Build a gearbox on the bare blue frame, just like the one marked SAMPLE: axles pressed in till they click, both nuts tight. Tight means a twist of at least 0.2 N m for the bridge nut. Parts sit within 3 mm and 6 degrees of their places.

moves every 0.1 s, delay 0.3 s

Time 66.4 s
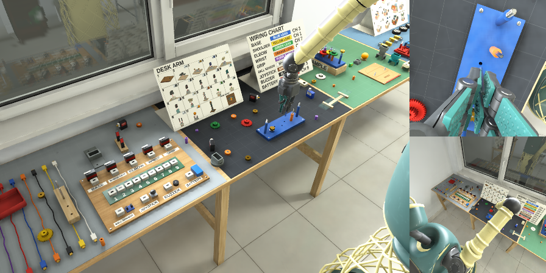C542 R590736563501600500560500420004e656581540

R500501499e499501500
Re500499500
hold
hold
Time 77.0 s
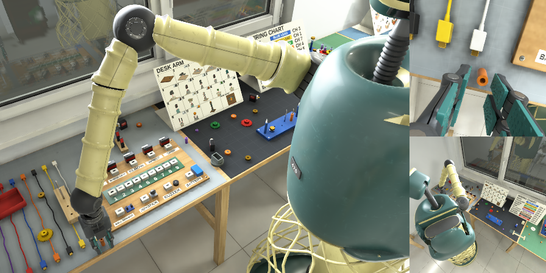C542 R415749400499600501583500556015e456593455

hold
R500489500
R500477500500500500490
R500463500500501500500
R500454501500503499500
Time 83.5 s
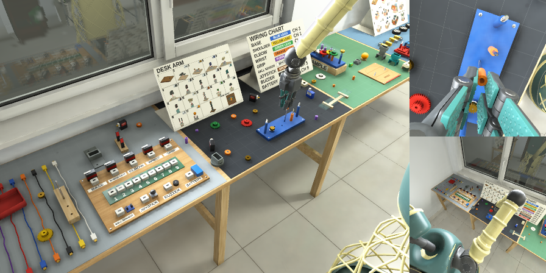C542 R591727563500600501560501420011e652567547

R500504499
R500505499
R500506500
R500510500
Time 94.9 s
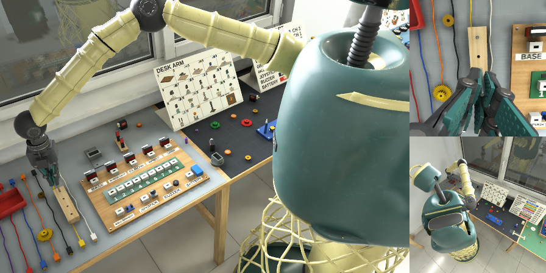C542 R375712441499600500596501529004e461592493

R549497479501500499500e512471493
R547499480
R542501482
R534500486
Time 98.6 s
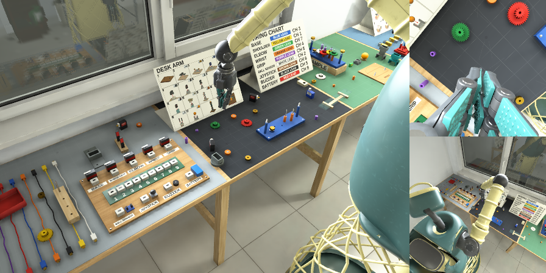C542 R527709549500600501586500450004e617567546

R500500499 B499498434
B499498440
B499498448
B499498458
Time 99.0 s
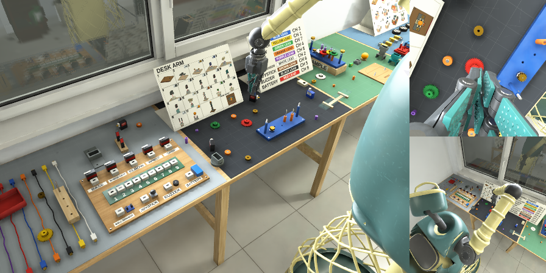C542 R565709576500600500571500430004e648567551

R498500499 B499498468
B499498479
hold
R498500500
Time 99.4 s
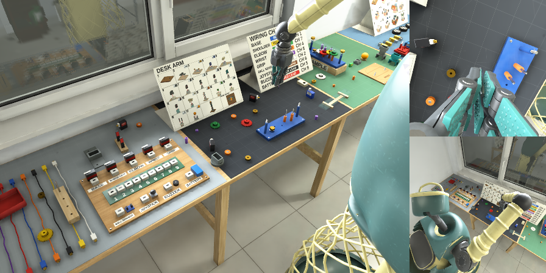C542 R587709586500600501562501421004e667567551

R498500500
hold
hold
R499500490 B500500500
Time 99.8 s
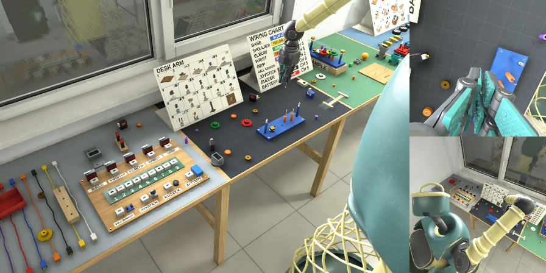C542 R590709587500600501560500420004e668568550

R497500478
R495499464
R494500455
R494505452
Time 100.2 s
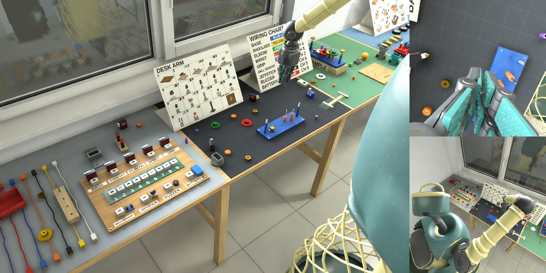C542 R590709583500600501560501420004e667565548

R495511453
R496522463
R497533475
R498542488
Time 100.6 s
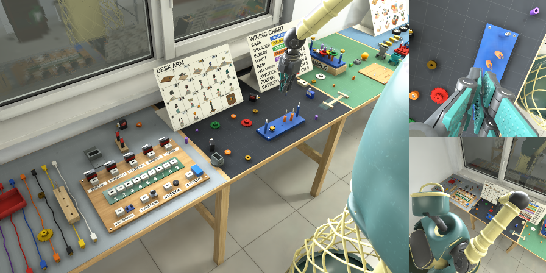C542 R588710565500600501560501420004e658559540

R499545497e478530509
R501540500
R501532500
R500521500
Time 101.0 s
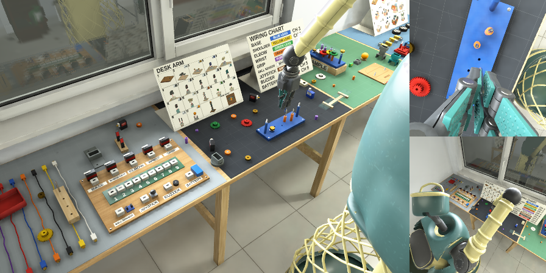C542 R586726556500600501560500420004e646568541

R499513499
R500506500
R501502500
hold
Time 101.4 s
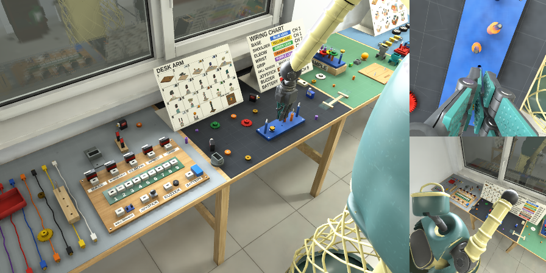C542 R586739556500600501560500420004e641575543

hold
hold
R499502499
R499504499
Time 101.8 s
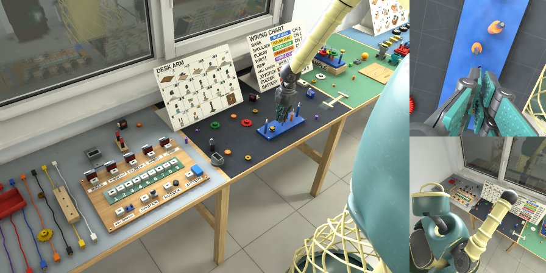C542 R587740556500600501560501420004e641575543

R500504500
R500502500
R500502500
R500503500
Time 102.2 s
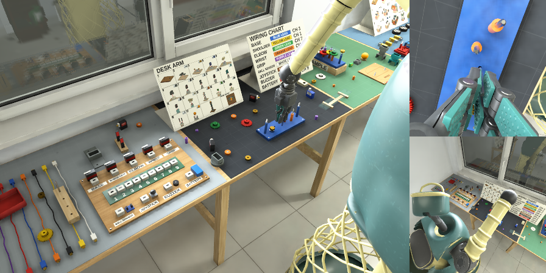C542 R586741556500600501560500420004e640577543

R500504500
R500505499
R500505499
R500505499
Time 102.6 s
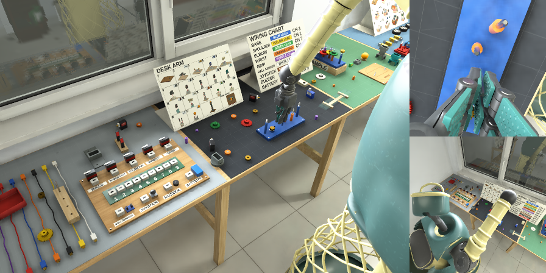C542 R586742556500600501560501420004e639577543

R500504500
R500499500
hold
R500499499
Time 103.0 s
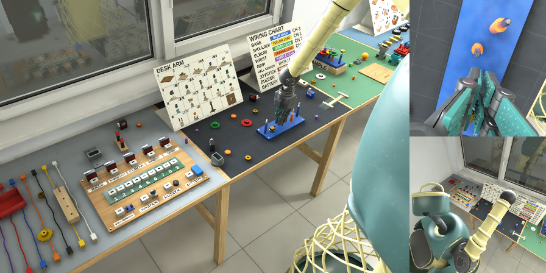C542 R586744556500600501560501420004e638578543

hold
hold
hold
R500499499500500500514
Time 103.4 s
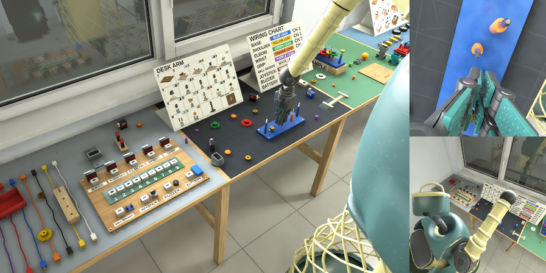C542 R586744556500600501560501420004e638578543

R500499499500500500507
hold
R500500500
R500498500
R500488500
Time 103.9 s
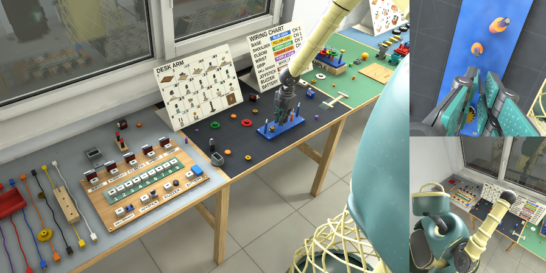C542 R586743556500600501560501420013e638578543

R500476500500500500516
R500466500
R504463503
R513468512
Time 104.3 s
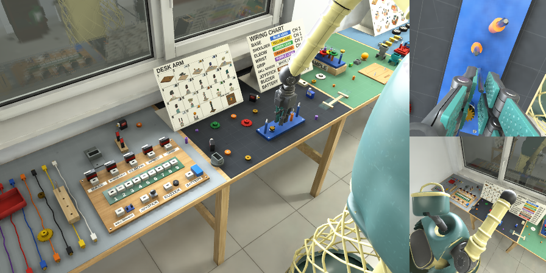C542 R586740556500600501560501420013e641574542

R525478521
R534487529
R539492535
R540496536
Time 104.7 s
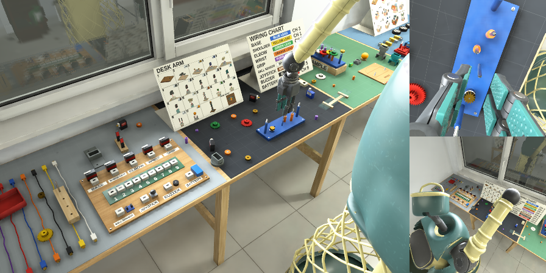C542 R590725559500600501560501420029e653565542

R540499535
R540500535e542508516
R540500535e542508514
R541500535
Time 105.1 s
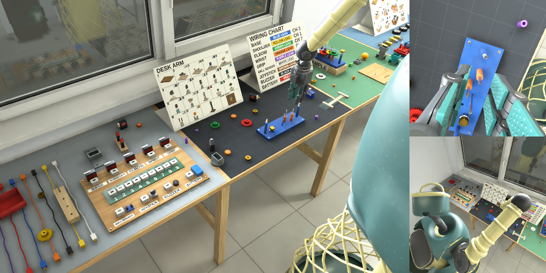C542 R609723576500600501560501420029e671565549

R540500535
R539500535
R540500535
R540500535
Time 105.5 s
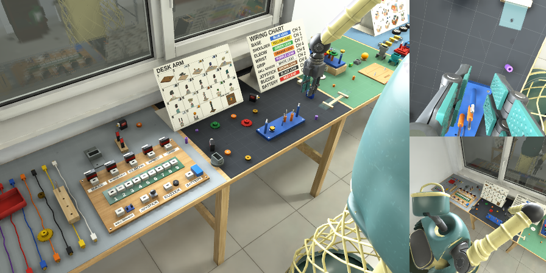C542 R627723592500600500560500420029e689569555

R540500535500501500500
R540500535e536514505
R540500535e534515504
R540500535e531514503
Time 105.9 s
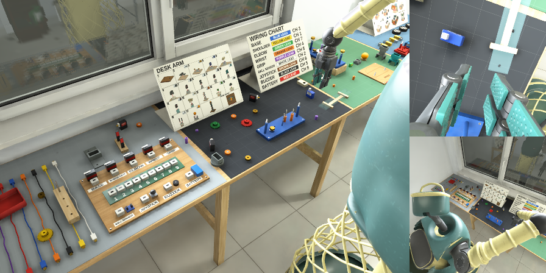C542 R643723606500600500560500420029e706574558

R540499535e529515503
R540499535e527516503
R539500535e524517502
R539500536e521517502
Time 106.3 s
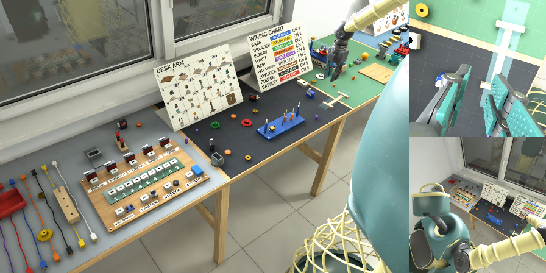C542 R661723622500600500559500420029e721581560

R540500535e520518502
R540500535e519519502
R539501535e515522504
R539505535e511524505
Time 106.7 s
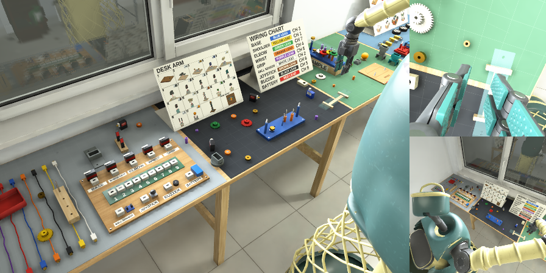C542 R679723637500600500559500420029e731589561

R538511533e509528506
R533522529
R527530524
R516534514
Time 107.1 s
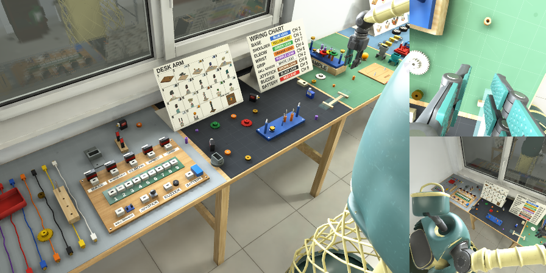C542 R697725653500600499559500420029e737600564

R506532506
R500523501
R498514499
R499506500
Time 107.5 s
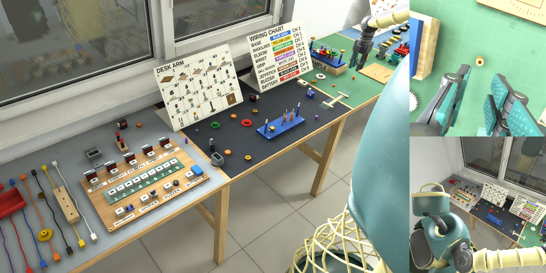C542 R707739662500600499559499420029e736614567

hold
R499499499
hold
R499501500
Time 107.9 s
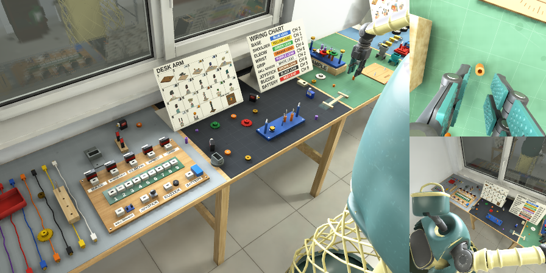C542 R707743662500600500559500420029e735617568

R499507500
R498513500
R498515500
R499514500
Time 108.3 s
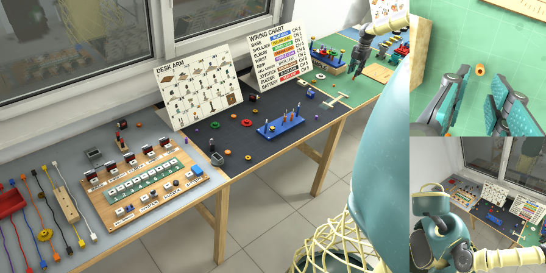C542 R707744662500600500559500420029e734618568

R500510500
R500506500
hold
hold
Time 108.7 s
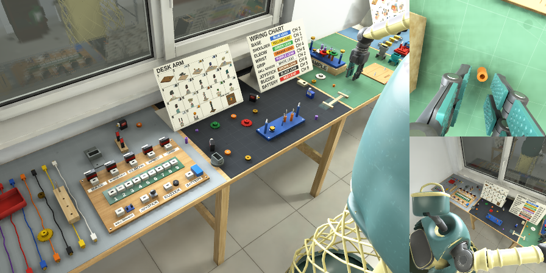C542 R707751662500600500559500420029e732622569

R499499499500500500479
hold
hold
hold
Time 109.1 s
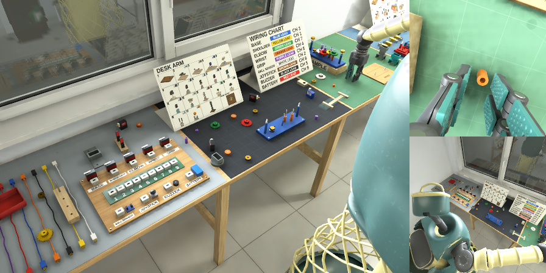C542 R707752662500600500559500420026e732623569

hold
hold
R500488500
R500475500
R499459499e510473494
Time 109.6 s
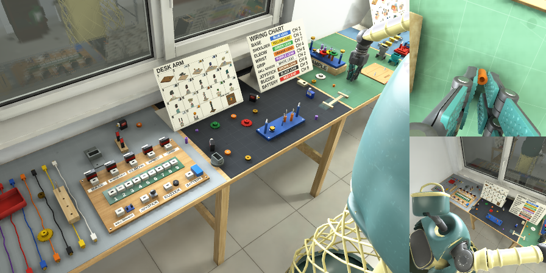C542 R706752662500600500559500420012e732623569

R496450496e510466492
R488449489e507460491
R478455481e503459490
R469467473e499463491
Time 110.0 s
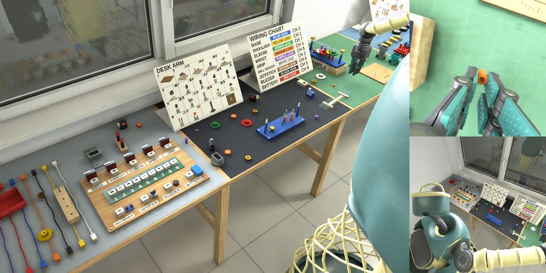C542 R706736662500600501559501420012e736611566

R462479467e493468493
R459490464e487472495
R458496463e484476496
R458499463e483480497
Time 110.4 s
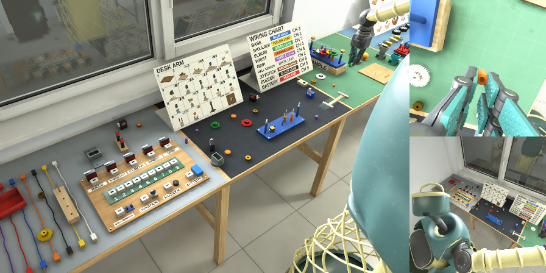C542 R691721649500600501559501420012e736594562

R457499463e481482498
R457499463e478482498
R458500463e476483498
R458500463e474484497
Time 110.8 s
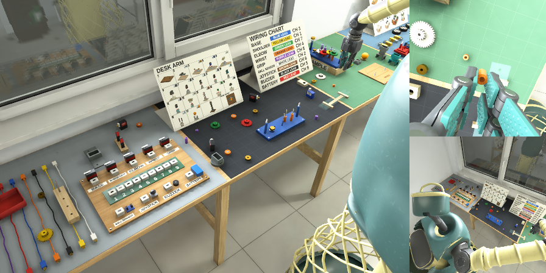C542 R673720633500600501559500420012e728584560

R458499463e472485497
R459499462e470485497
R458499463e469486497
R458500463e467488496
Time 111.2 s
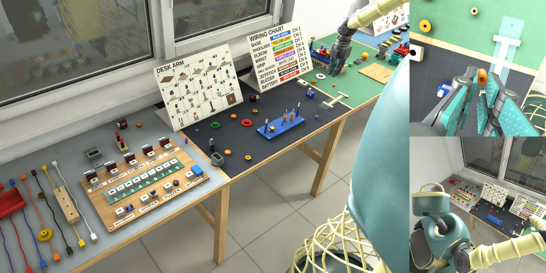C542 R654720616500600501559500420012e716577559

R458500463e465488495
R459500463e464489494
R459499464e463490493
R458500464e462491492
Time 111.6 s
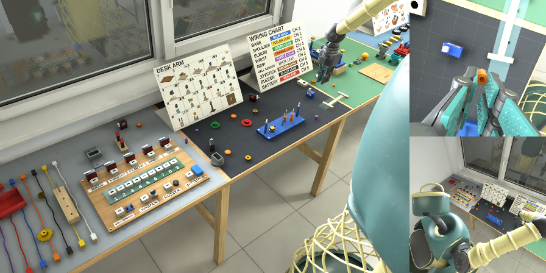C542 R638720602500600501559500419012e701570557

R459500463e462492491
R459500463500499500500e461493490
R458499463
R458499464
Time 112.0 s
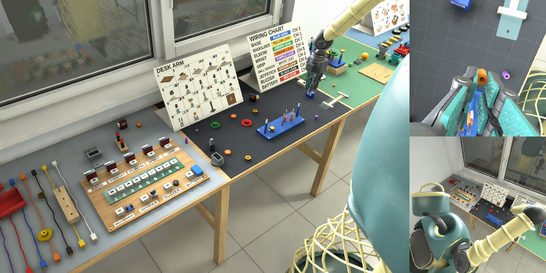C542 R618720584500600501560500420012e683566553

R458501463
R460504464
R462507466
R468512472
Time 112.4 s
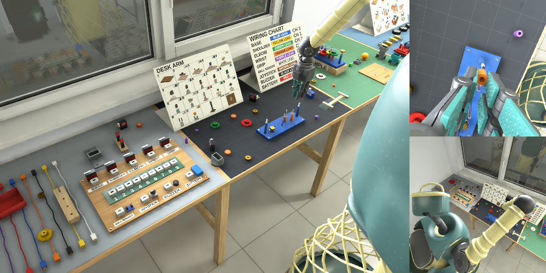C542 R601720569500600501560500420012e664563546

R476516479
R486516488
R494512495
R499507498
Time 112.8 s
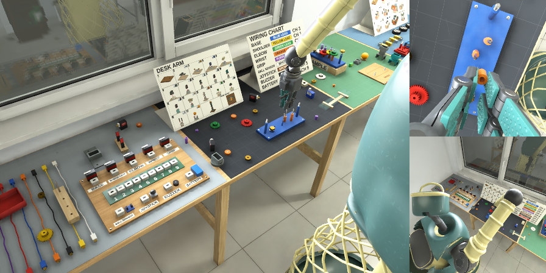C542 R586726556501600501560500420012e648566541

hold
hold
hold
R500501501500500500507
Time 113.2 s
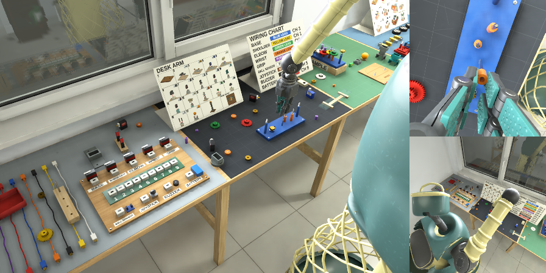C542 R586729555500600501560500420012e645568541

R500504501
R500506500
R500507500
R500510500
R500515500
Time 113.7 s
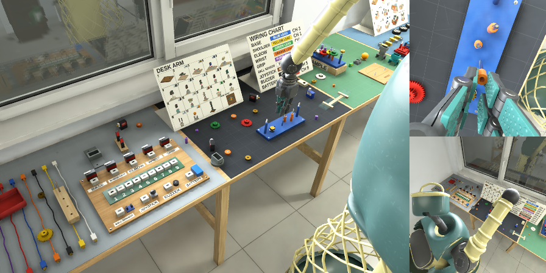C542 R586730556500600500560500420012e645569541

R500523500
R500528500
R500526500
R500521500e493516504
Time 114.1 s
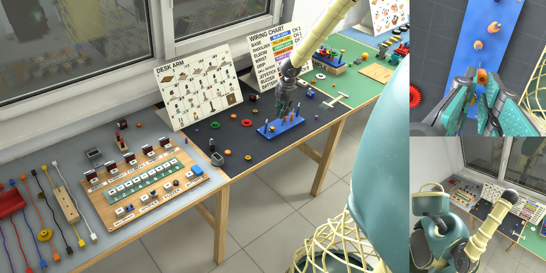C542 R586737556500600500560500420012e641574542

R500514500e496512503
R500509500e496507501
R500504500e497503500
hold
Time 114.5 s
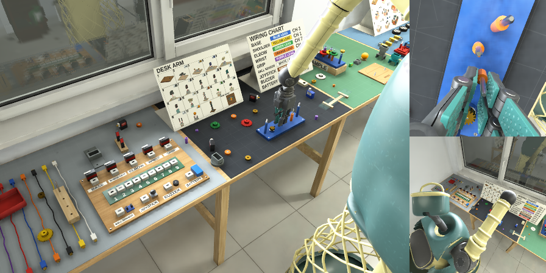C542 R586747556500600500560500420012e638581544

hold
R500500500500500500515
R500500500500500500508
hold
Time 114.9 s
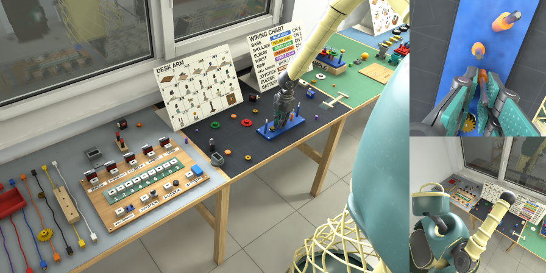C542 R586748556500600501560500420012e637582544

hold
hold
hold
R500495500
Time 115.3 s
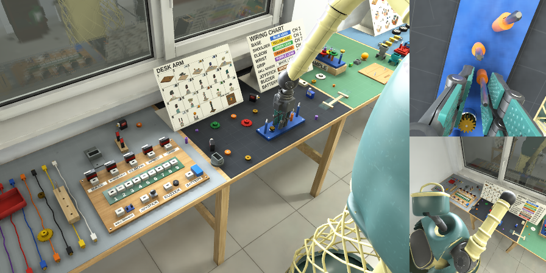C542 R586748556500600501560500420020e637582544

R500484500
R500471499
R500458499
R502455503500501500508
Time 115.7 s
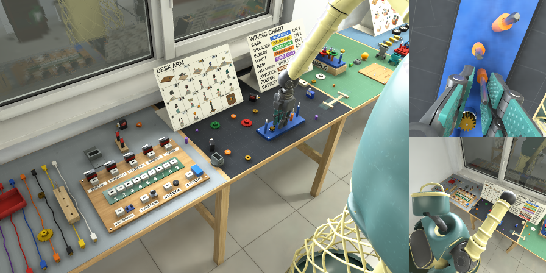C542 R586743556500600501560500420020e638580543

R505458509
R510467520499502500500
R517476533499502500500
R522485543500502500500
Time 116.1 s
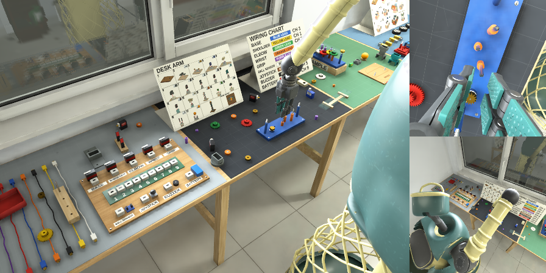C542 R587725558500600501559501419028e648566541

R524492546500503500500
R524497545
R525500546500502499500
R525501546500503499500
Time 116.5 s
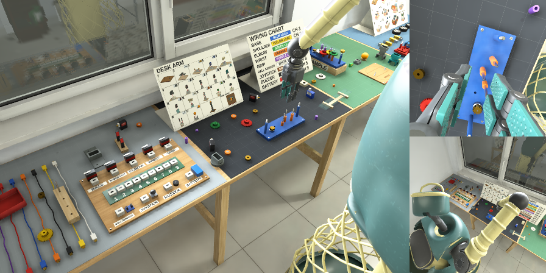C542 R596719574499600500556501417028e664566548

R524500546500503500500e528515515
R524499545501503500500e528516514
R524499544501502500500e524515512
R521500540501502500500
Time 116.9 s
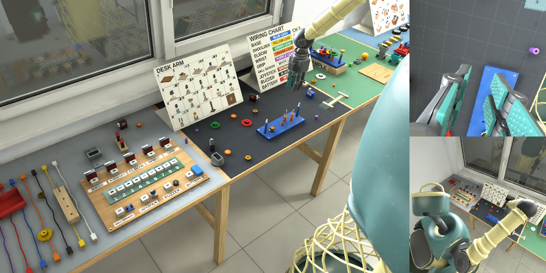C542 R608719597500600500553500415028e677572555

R517500534501502500500
R513500525
R508500516500501500500
R504499509
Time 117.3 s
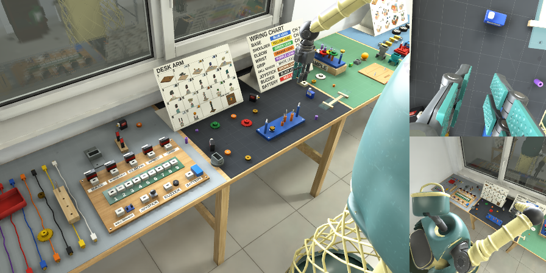C542 R616719613500600500550500414028e686579560

hold
R500500500
hold
hold
